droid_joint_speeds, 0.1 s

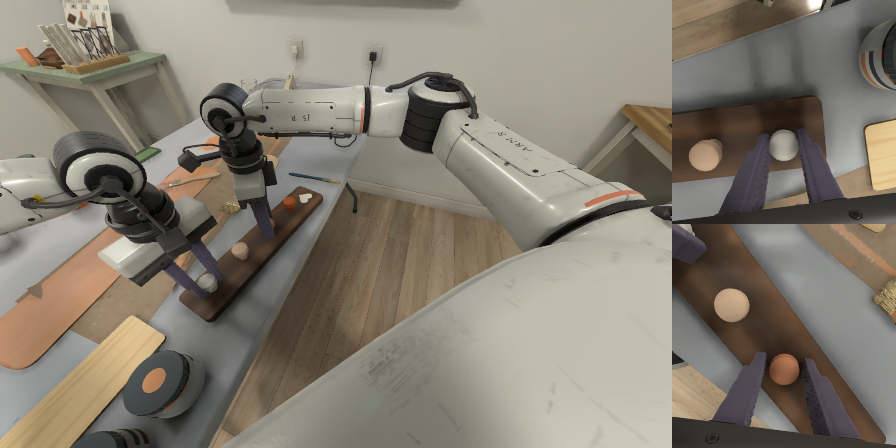R joints 91 20 -90 79 -89 90 -14, 519 -81 41, 0 0 -100, 96 -28 0, 42. L joints 94 25 -94 100 -87 87 -75, 437 69 42, 0 0 -100, -50 86 0, 30. Torso joints 211. Base. Camera 137 -40 438, 57 -34 -75, -51 -86 0

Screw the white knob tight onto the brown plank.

[-0.02, 0.01, 0.02, 0.00, -0.02, 0.00, -2.12, 0.67, -0.06, -0.02, 0.07, -0.03, -0.05, 0.05, -2.11, 0.84, 0.002, 0.000, 0.000, 0.00]
